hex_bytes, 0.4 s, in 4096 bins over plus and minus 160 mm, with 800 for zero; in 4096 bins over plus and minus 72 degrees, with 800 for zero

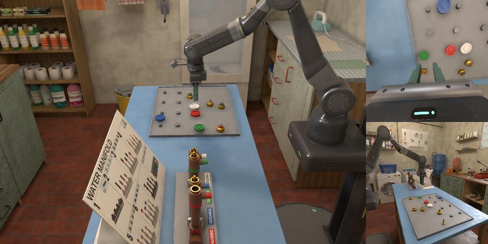R 38 622 1224, 1 100 -1, 1 1 100, 30. Base. Camera 791, -1 52 85, 100 3 0

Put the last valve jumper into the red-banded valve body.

7D4CBD904800800800BB2800800800
